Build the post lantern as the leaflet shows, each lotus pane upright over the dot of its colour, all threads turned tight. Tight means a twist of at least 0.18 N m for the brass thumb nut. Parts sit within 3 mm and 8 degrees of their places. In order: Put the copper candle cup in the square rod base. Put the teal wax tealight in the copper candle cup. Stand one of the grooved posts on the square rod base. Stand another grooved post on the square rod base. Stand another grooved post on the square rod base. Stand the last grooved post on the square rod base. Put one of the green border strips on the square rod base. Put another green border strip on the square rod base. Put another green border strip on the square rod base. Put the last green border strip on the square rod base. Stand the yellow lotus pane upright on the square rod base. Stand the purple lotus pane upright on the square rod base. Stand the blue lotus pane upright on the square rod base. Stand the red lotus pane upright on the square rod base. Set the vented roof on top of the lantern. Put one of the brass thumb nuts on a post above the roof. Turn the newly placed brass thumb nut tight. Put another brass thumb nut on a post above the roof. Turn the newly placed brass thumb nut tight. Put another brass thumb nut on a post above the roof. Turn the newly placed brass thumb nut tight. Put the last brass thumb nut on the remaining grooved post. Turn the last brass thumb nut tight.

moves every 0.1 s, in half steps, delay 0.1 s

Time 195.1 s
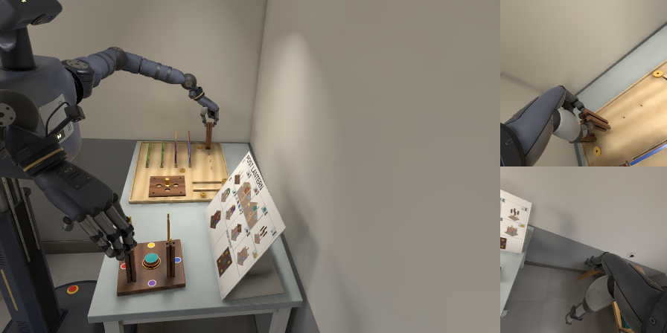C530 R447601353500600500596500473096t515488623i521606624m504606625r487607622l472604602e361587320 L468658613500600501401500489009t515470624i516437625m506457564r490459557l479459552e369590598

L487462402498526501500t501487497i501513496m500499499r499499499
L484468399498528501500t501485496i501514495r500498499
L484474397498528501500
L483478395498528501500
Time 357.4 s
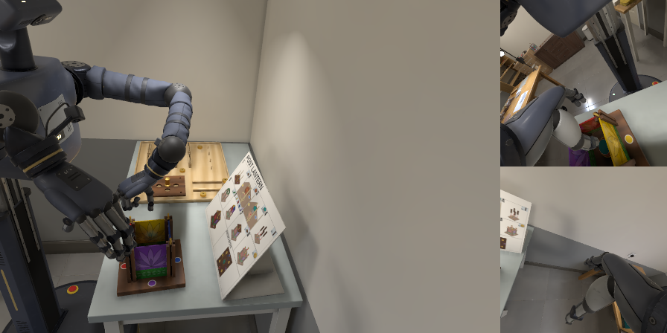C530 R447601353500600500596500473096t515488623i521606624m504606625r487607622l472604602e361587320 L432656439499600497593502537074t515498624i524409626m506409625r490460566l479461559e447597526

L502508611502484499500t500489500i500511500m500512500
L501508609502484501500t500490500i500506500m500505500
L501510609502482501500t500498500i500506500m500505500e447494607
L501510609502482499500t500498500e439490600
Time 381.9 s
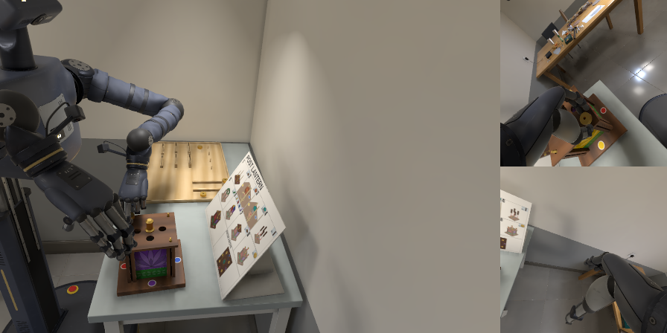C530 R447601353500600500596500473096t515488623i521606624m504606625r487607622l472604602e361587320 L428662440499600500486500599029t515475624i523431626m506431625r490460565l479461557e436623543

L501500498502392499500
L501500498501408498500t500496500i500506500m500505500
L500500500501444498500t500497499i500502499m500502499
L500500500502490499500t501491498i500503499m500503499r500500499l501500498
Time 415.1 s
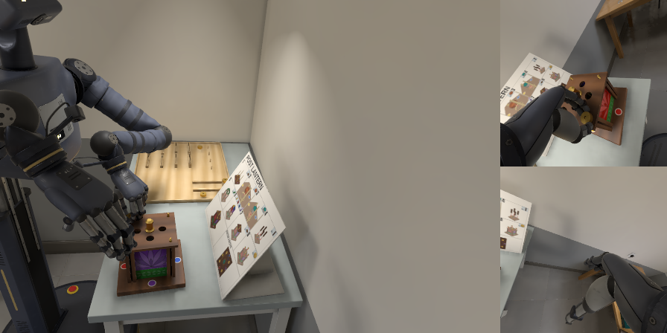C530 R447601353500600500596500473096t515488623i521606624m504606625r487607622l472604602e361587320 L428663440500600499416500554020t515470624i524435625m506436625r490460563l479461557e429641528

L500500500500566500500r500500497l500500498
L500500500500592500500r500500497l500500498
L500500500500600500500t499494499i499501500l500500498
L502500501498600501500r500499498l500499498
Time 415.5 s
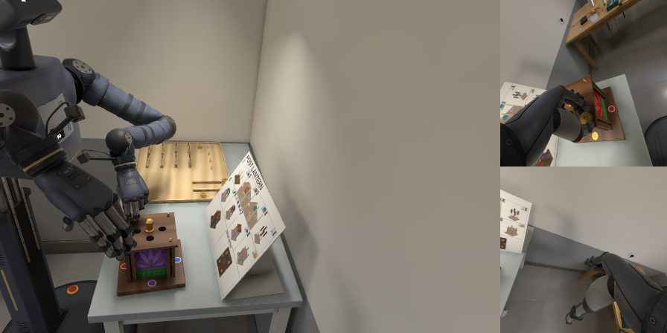C530 R447601353500600500596500473096t515488623i521606624m504606625r487607622l472604602e361587320 L428663440500600501444499583018t517470624i524437625m506437625r490460560l479461554e431634537

L502500501499598502500t496494498m500505498r500499498
L502500501499596502500t495495498i500502499l500499499
L502500499498596501500t494496498m500504498r500499499l500499499
L502500499498598501500t493496499m500503499l500499499
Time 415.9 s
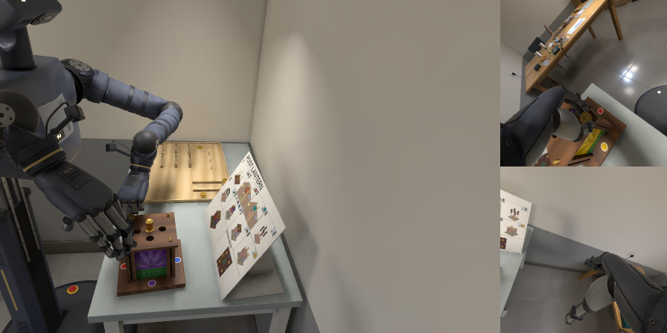C530 R447601353500600500596500473096t515488623i521606624m504606625r487607622l472604602e361587320 L428663440500600501523499597019t519470624i523436625m506437625r490459557l479460552e437622542

L500500500499600502500r499498499
L498498501499582502500t499497500i500501500m500501500r500499500
L496498501498544501500t502499500m500501500r500501500
Lt504501500i500499500m500498500l500501501
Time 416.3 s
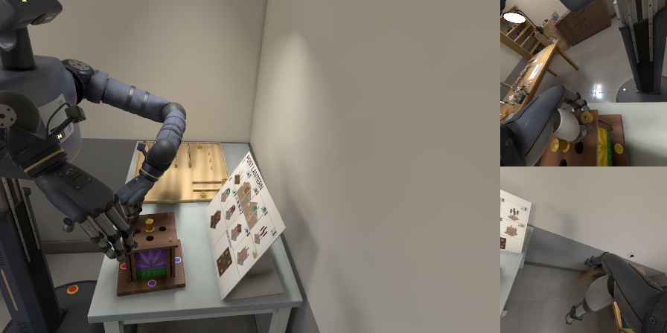C530 R447601353500600500596500473096t515488623i521606624m504606625r487607622l472604602e361587320 L428663440499600500576501565019t513471624i524436625m506438625r490458557l478459551e441619532

Lt503502500i500497500m500497500
Lt502503500i500495500m500496500
Li500497500m500497500
hold
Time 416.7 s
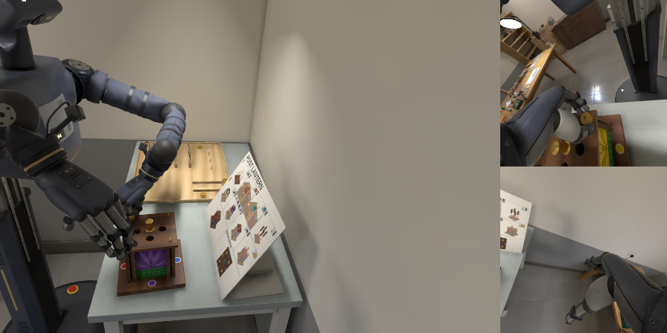C530 R447601353500600500596500473096t515488623i521606624m504606625r487607622l472604602e361587320 L428663440499600499577501563026t516474624i524432625m506434625r490459557l478460552e441619531

Lm500497500r500500503l501501503
Lt499501500i500499500r500501504l501501504
Lr499499505l500501503
Lt499501500r500500505l500500502
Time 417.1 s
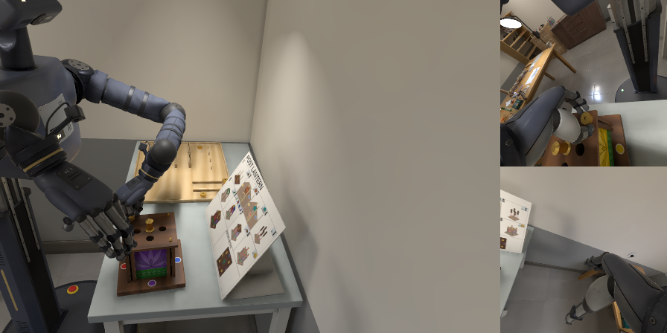C530 R447601353500600500596500473096t515488623i521606624m504606625r487607622l472604602e361587320 L428663440499600499577501563029t516475624i524431625m506431625r490460560l479461555e441619531

Lm501499500r500500504l500500502
Lr500501503
L500500500r500500502l501500502
hold
Lt500495500i500504500m500504500l501500502
hold
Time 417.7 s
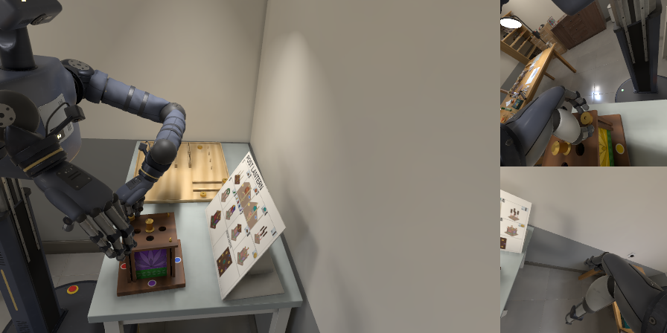C530 R447601353500600500596500473096t515488623i521606624m504606625r487607622l472604602e361587320 L428663440499600499577501563030t515476624i524431625m507430625r490460566l479461558e441619531

Lt500495500m500504500l500500501
Lt500501500i500504500m500504500
Lt500501500m500504501
Li500504501m500504501
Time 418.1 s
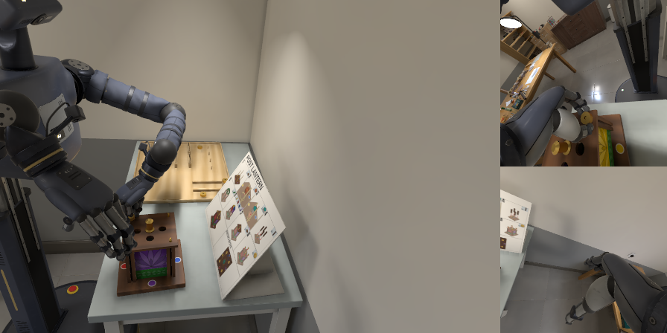C530 R447601353500600500596500473096t515488623i521606624m504606625r487607622l472604602e361587320 L428663440499600499577501563022t515472625i524435625m507435625r490460566l479461560e441619531

Li500499500m500505500
Lt500494498i500502499m500503498
Lt501483495i499506497m499506496r500500497l500500498
Lt502476493i498510497m499510495l501500497
L500500500500510500500t502479493r500500497
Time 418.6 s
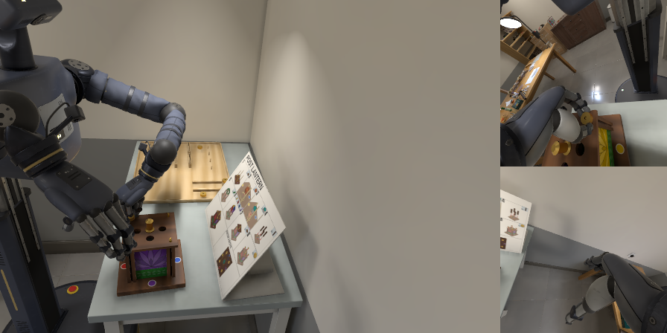C530 R447601353500600500596500473096t515488623i521606624m504606625r487607622l472604602e361587320 L428663440499600499577501563019t515472624i524437625m507438625r490460565l479461559e441619531

L500498500502530499500r500500497l501499497
L500498500502546499500i499510497r500500497
L500500500502552499500t501481494r500500497l500500498
L499500502500552500500t499478492i499513495m500510495r500500497l500500498
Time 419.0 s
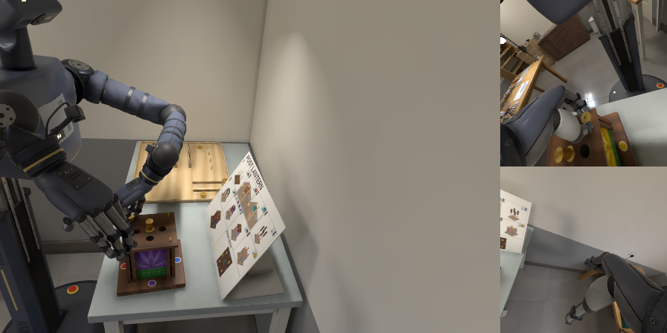C530 R447601353500600500596500473096t515488623i521606624m504606625r487607622l472604602e361587320 L428663440500600500590500543017t518469624i523436625m506439625r490460561l479460555e443618526

L499498502500552500500t498475491i498515495m500511495l500500498
L499498502500552500500t497473489i497516494m500512494r500499497l500499498
L499498502500552500500i497515495l500499498
L499498502500544500500t496473489m500511495
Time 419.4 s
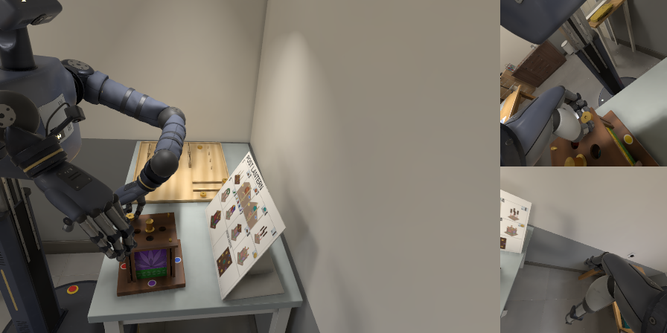C530 R447601353500600500596500473096t515488623i521606624m504606625r487607622l472604602e361587320 L428663440499600500600501505015t520469624i524437625m506440624r490459558l479460553e444617516

Lt494473489r499499499l500499499
L499498504502506499500
Lt492474489i498516494r499499499
hold
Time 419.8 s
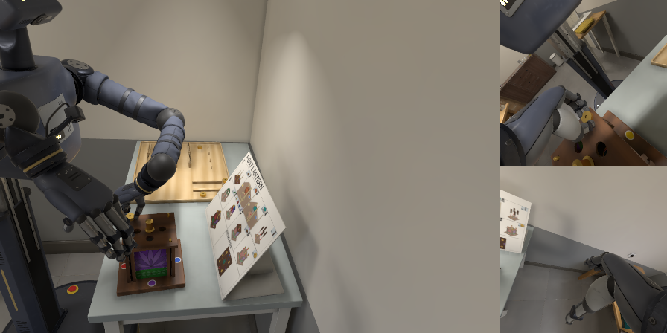C530 R447601353500600500596500473096t515488623i521606624m504606625r487607622l472604602e361587320 L428663440499600501600501491015t521468624i523437625m505441624r490458557l478459551e444616511

Lt491474489r500498499
L501500502
hold
Lt491474489m500509496
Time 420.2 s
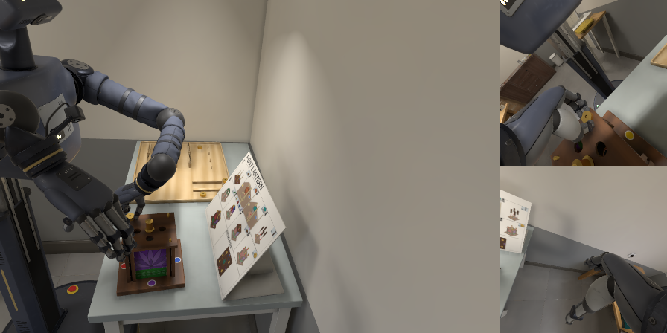C530 R447601353500600500596500473096t515488623i521606624m504606625r487607622l472604602e361587320 L428663440499600501600501491015t520468624i524437625m505441624r490457556l478458551e444616510

hold
Lt490474489
hold
hold
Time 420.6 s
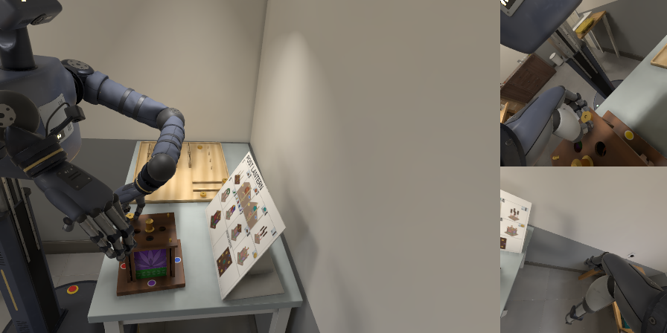C530 R447601353500600500596500473096t515488623i521606624m504606625r487607622l472604602e361587320 L428663440499600501600501491015t518468624i524437625m505441625r490457556l478458551e444616510

hold
Lt496481493i498512496m501508496
Lt498493498i499504499m500503499
Lt500501500i500499500m500499500
L500500500t500502500i500498500m500498500
Lt499503500i500497500m500496500
Lt499503500i500496500m500495500
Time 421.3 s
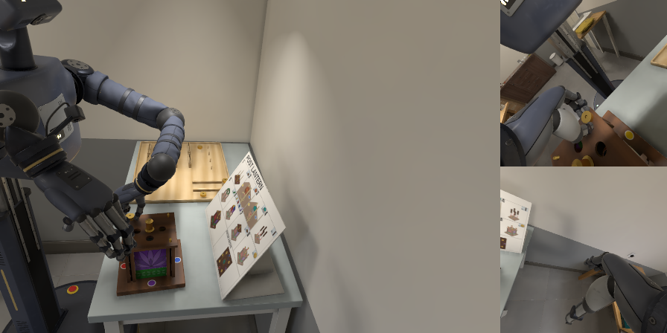C530 R447601353500600500596500473096t515488623i521606624m504606625r487607622l472604602e361587320 L428663440499600501600501491020t517471624i524434625m505438625r490457556l478458551e444616510

Lt499505500i500495500m500492500r500502504l500501502
Lt499504500i500497500m501493500r500501503l501502505
Lm501496500r500502507l500501504
Lr500501504
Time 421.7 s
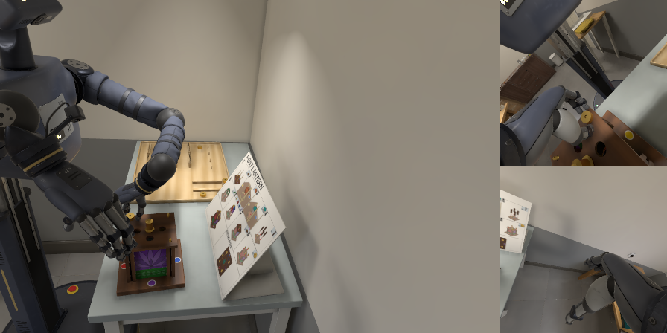C530 R447601353500600500596500473096t515488623i521606624m504606625r487607622l472604602e361587320 L428663440500600501600501491031t516476624i524430625m505430625r490458559l478460554e444616510

L500500500500492500500r500500504l500500502
L499500502499456498500r500500502
L499500504499418498500r500500502
L500498506500400500500r500500502l500500502e489516594
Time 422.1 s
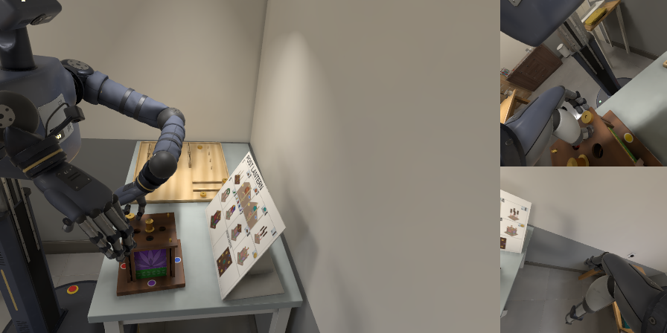C530 R447601353500600500596500473096t515488623i521606624m504606625r487607622l472604602e361587320 L428663440500600501599499513032t515476624i524430625m506430625r490459564l478460557e444617514

L499498504498402501500r500500502
L500498500498438501500
L499498498498478501500r500501501l501500501
hold
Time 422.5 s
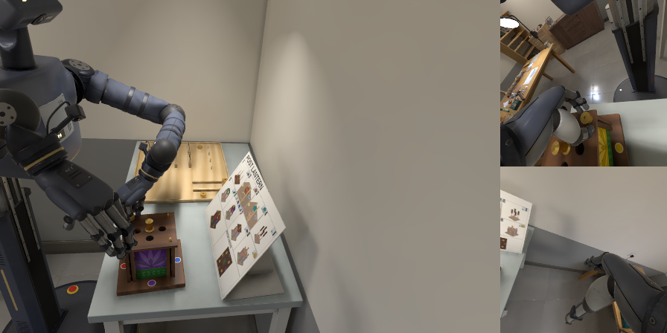C530 R447601354500600500596500473096t515488623i521606624m504606625r487607622l472604602e361587320 L428663440500600501577500563032t515476624i524430625m506430625r490459566l478460559e441620530

Ll501501501
L501500502500500500500
hold
Lt500497501i500505500m501503501
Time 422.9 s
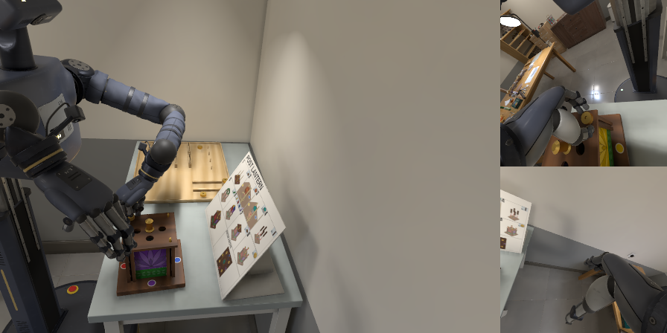C530 R447601353500600500596500473096t515488623i521606624m504606625r487607622l472604602e361587320 L428663440500600500577500564032t515476624i524430625m506430625r490460566l479461560e441620531

Lt500496500m501504500
Lt500496500i500505500m500504500
Lt499495500i499506500m500505500
Lm500505500
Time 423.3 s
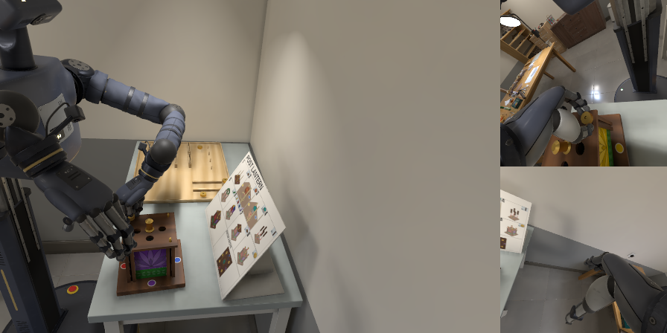C530 R447601353500600500596500473096t515488623i521606624m504606625r487607622l472604602e361587320 L428663440500600501577500564024t516473624i524435625m506434625r490460566l479461560e441620531

Lt500501500i500506500m500505500
Lt500498499i500502499m500501499
Lt501486496i499507497m500505497r500500498l500500499
Lt502474491i498511495m499510495r500500497l500500497
Lt503468487i497515494m499514494l501500497
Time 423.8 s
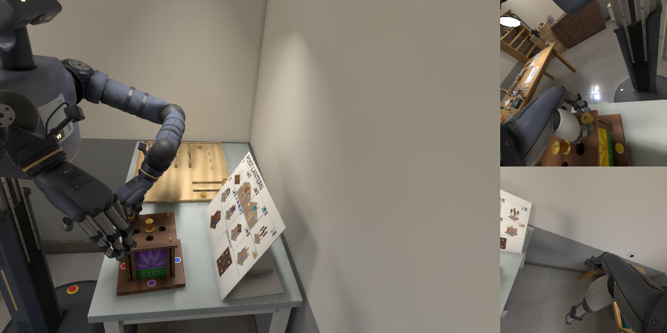C530 R447601353500600500596500473096t515488623i521606624m504606625r487607622l472604602e361587320 L428663440500600501577500564019t515472624i524438625m506437625r490460566l479461559e441620531

Lt503470488r500500497
L500498500500506500500i497516494r500500497l501499497
L500498500500512500500
L500498500500514500500r500500497l500500498
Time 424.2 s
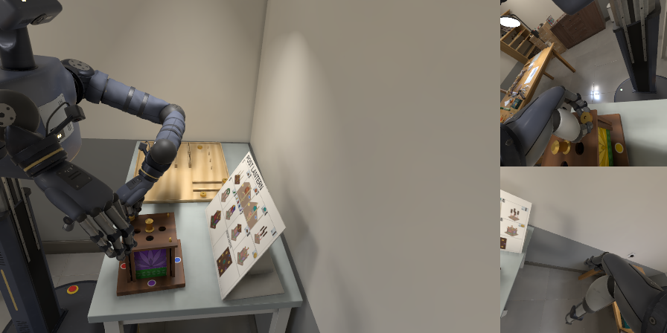C530 R447601353500600500596500473096t515488623i521606624m504606625r487607622l472604602e361587320 L428663440500600500577500563017t515469624i524438625m506437625r490460563l479461557e441620530

L500498500499514498500r500500497l500500498
L500498500499514498500
L500498500500514500500
L500498500501514502500t500471488r500499498l500499498
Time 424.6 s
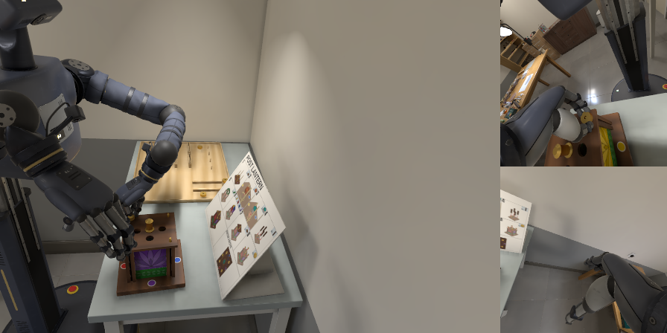C530 R447601353500600500596500473096t515488623i521606624m504606625r487607622l472604602e361587320 L428663440500600500584500554016t517469624i524438625m506438625r490460559l479460553e442620528

L501498502500514500500
L501498502500514500500
L499498502500514500500t498471488r499499499l500499499
L498498501500514500500
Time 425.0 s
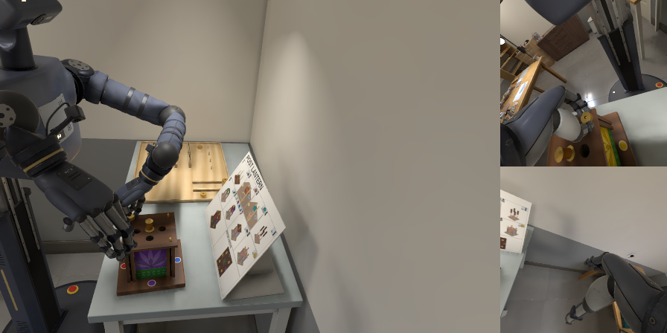C530 R447601353500600500596500473096t515488623i521606624m504606625r487607622l472604602e361587320 L428663440500600500589500546016t518469624i523438625m506438624r490459557l479459551e442619526

L500498500500516500500
L501498502500516500500t496471488m500511495r500498499
L499498502500514500500
L499498502500514500500
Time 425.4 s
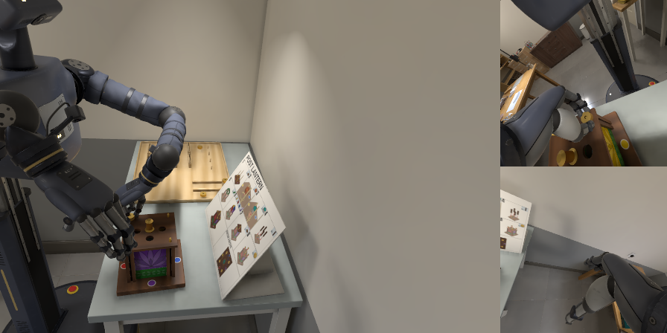C530 R447601353500600500596500473096t515488623i521606624m504606625r487607622l472604602e361587320 L428663440500600500593500536016t520469624i523437625m505439624r490458556l478458551e443619523

L501498502500516500500t494472488
L500500500500516500500
L498500501500514500500
L499498502500514500500t493472488e505488488
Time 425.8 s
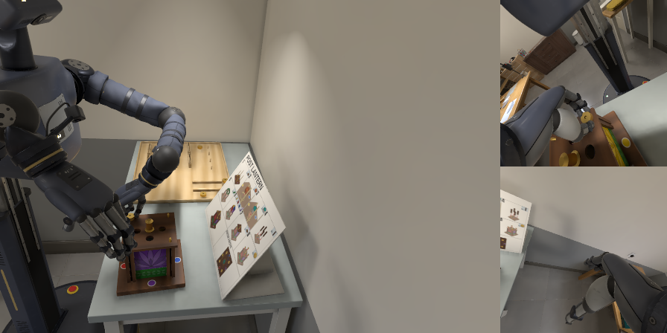C530 R447601353500600500596500473096t515488623i521606624m504606625r487607622l472604602e361587320 L428663440500600500597500526016t520469624i523437625m505439624r490457556l478458551e443619520

L499498502500516500500
L499500502500516500500
L499498502500516500500
L499498502502516499500
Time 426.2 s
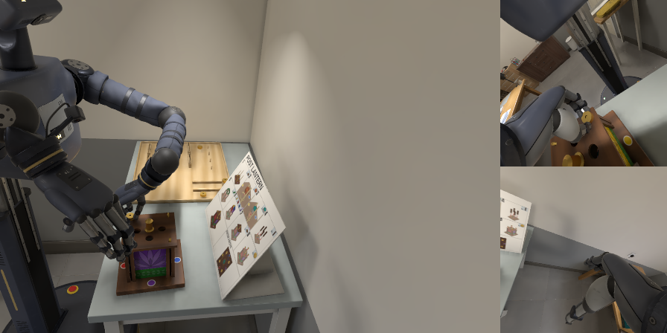C530 R447601353500600500596500473096t515488623i521606624m504606625r487607622l472604602e361587320 L428663440500600500599500517015t513468623i523437626m506440624r490457556l478458551e444617518

L499498504502514499500
Li498519493m500508496
L499498504499504498500
hold
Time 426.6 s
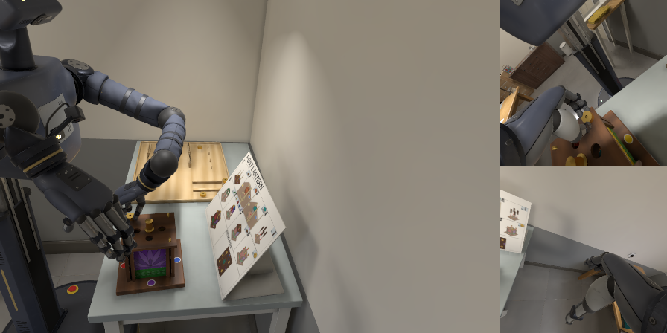C530 R447601353500600500596500473096t515488623i521606624m504606625r487607622l472604602e361587320 L428663440500600501600500508015t513468623i524436626m506440624r490457556l478458551e444617515

hold
L501500502500500500500t501473489
hold
Lt503474489m500510495
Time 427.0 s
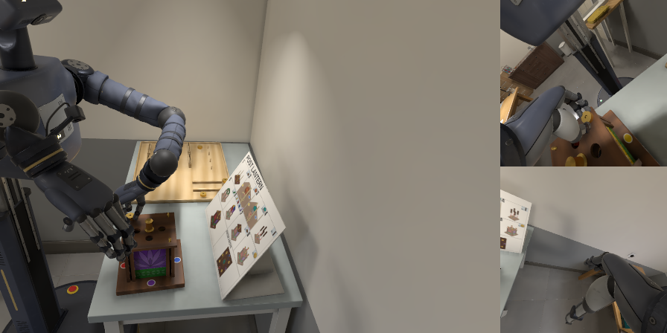C530 R447601353500600500596500473096t515488623i521606624m504606625r487607622l472604602e361587320 L428663440500600501600500507014t512468623i526437625m505440624r490457556l478458551e444617515

hold
Lt503477491i495516494m500508496
Lt501490497i498507498m500503499
Lt500501500i501500500m500499500
Lt499502500i501499500m500498500
Lt499503500i500497500m500497500
Lt499503500i500496500m500496500
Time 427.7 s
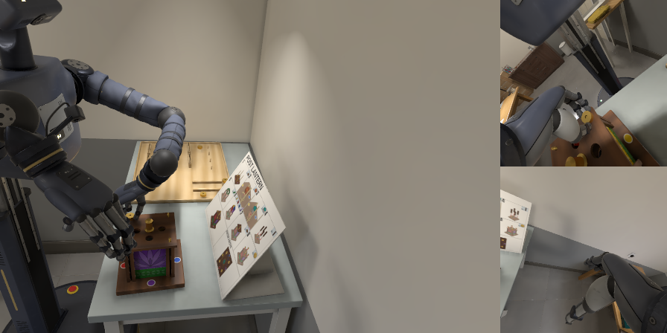C530 R447601353500600500596500473096t515488623i521606624m504606625r487607622l472604602e361587320 L428663440500600500600500508018t513470624i527435626m505438624r490457556l478458551e444617515

Lt501505500i499494499m501493500r500501504l500501503
Lt502504501i498496500m501494501
Li498498500r500502507l501502506
Lt502501501l500501503
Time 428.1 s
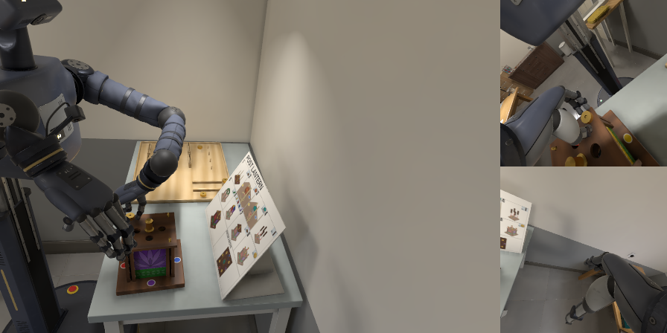C530 R447601353500600500596500473096t515488623i521606624m504606625r487607622l472604602e361587320 L428663440500600500600500507029t513475624i526430625m506432624r490458559l478459553e444617515

L498500501500498500500t501501500i499501500r500499503
L498500501500476500500r500500502l500500502
L499500502500448500500r500500502
L501500504498430501500r500501503
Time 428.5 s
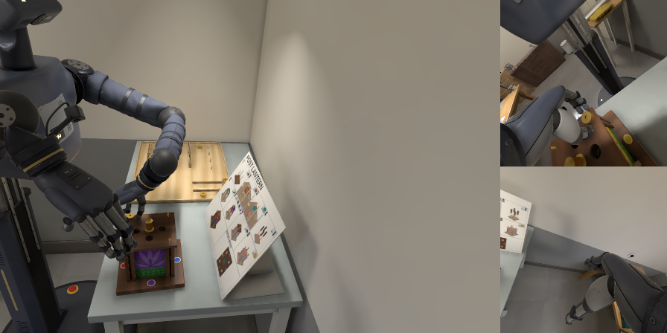C530 R447601353500600500596500473096t515488623i521606624m504606625r487607622l472604602e361587320 L428663440500600501599500514031t514476624i524430625m506431625r490458563l478460556e444617517

L501500504498426501500r500501501l501500502
L499500502500426500500r500501501e488504565
L498500501500428500500
L499498498498452501500
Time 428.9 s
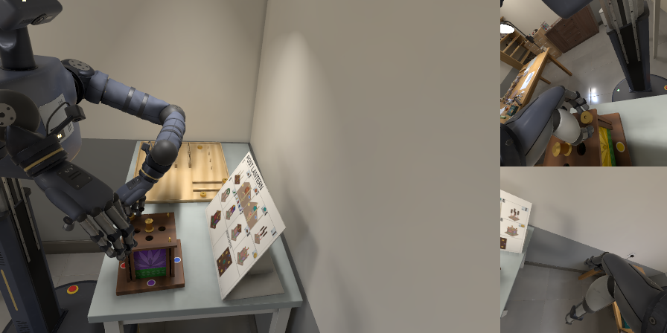C530 R447601354500600500596500473096t515488623i521606624m504606625r487607622l472604602e361587320 L428663441500600501578499563031t514476624i524430625m506431625r490460566l479461559e441620531

L500498500498480501500
L500500500
hold
hold
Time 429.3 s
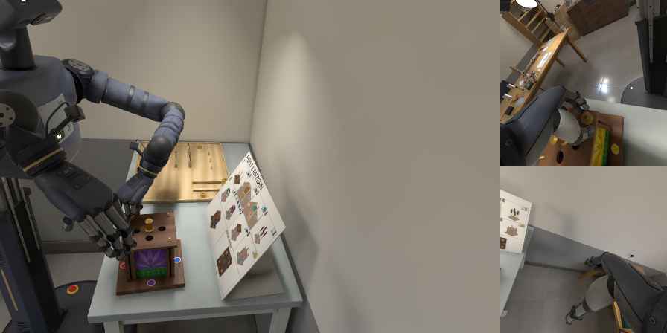C530 R447601353500600500596500473096t515488623i521606624m504606625r487607622l472604602e361587320 L428663441500600500561500579031t514476624i524430625m506431625r490460566l479461559e440620536

hold
Lt501495500i500505500m500505500
hold
Li500506500m500505500
Lt500496500i500506500m500505500
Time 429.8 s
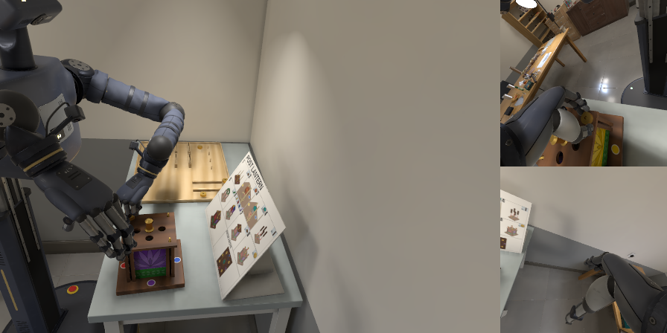C530 R447601353500600500596500473096t515488623i521606624m504606625r487607622l472604602e361587320 L428663441500600500562500579024t515473624i524434626m506434625r490460566l479461559e440620536

Lt500496500i500506500m500505500
Lt500501500i500501500m500505500
Lt500496499i499504499m500501499
Lt501484495i498509497m500506497r500499498l500500499
Lt502476492i498513496m500509495r500500497l500500497
hold
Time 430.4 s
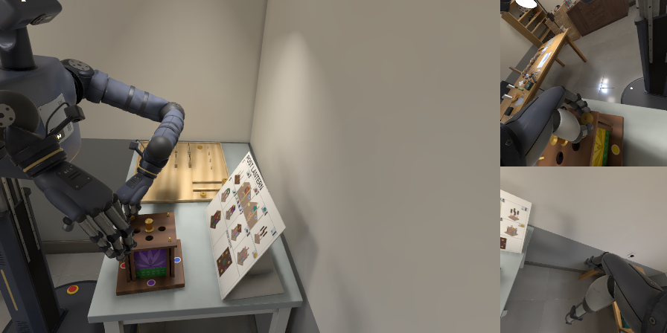C530 R447601353500600500596500473096t515488623i521606624m504606625r487607622l472604602e361587320 L428663440500600500562500579018t515471624i524437626m506439625r490460565l479461559e440620536

L500498500500502500500t503477492i498514495m500510495r500500497
L500498500500508500500r500500497l501499498
L498498501500512500500t503477492l501499498
L498498501502514499500t502476492i497514495m499510496r500500497l501499498
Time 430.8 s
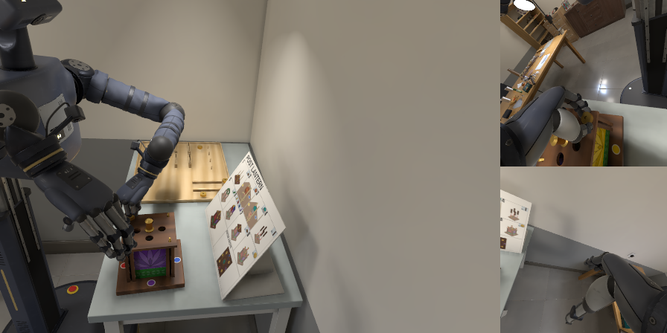C530 R447601353500600500596500473096t515488623i521606624m504606625r487607622l472604602e361587320 L428663440500600500565500576016t515470624i525438626m506439625r490460561l479460556e440620535

L498498501502514499500t502475491l500500498
L499498502500514500500t502472489i497516494m499512495r500499497l500500498
L498498501498514501500t502471488i497517494l500500498
L498498501500514500500t502471488m500513494r500499498l500499498
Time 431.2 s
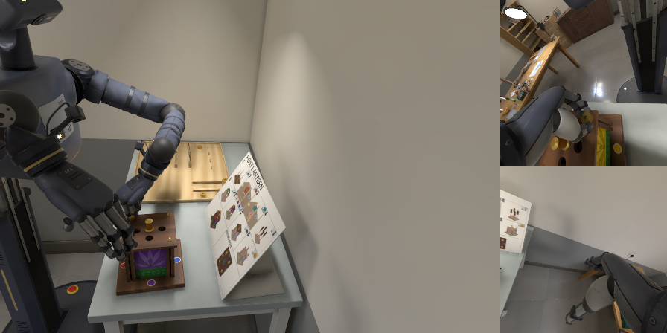C530 R447601353500600500596500473096t515488623i521606624m504606625r487607622l472604602e361587320 L428663441500600500572500569015t516469624i525438626m505440625r490459558l479460553e441620533

L498498501500514500500
L498498501500516500500r499499499
L498498501500516500500
L498498501500514500500
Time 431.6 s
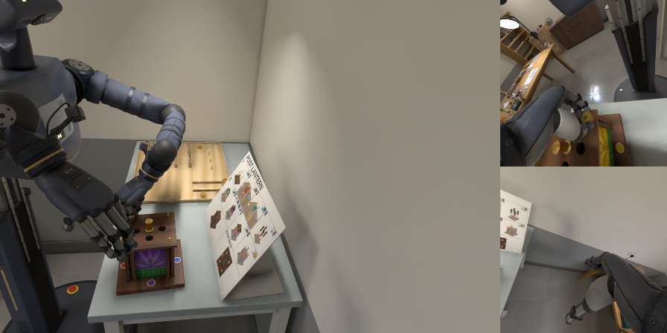C530 R447601353500600500596500473096t515488623i521606624m504606625r487607622l472604602e361587320 L428663440500600500579500561015t518469624i525438626m505441625r490458557l479459551e441620531

L499498502500514500500t498471488m500511495r500499499
L497498503500514500500
L497498503502514499500
L498498501502514499500
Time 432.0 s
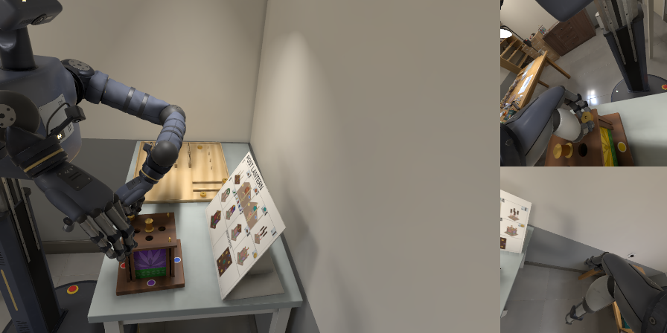C530 R447601353500600500596500473096t515488623i521606624m504606625r487607622l472604602e361587320 L428663440500600500585500553014t519469624i525438626m505441625r490458556l478459551e442620528

L498498501500516500500t496471488i496517493
L497498503500516500500
L497498503500516500500t494471488m501510495r500499500
L499498502500516500500
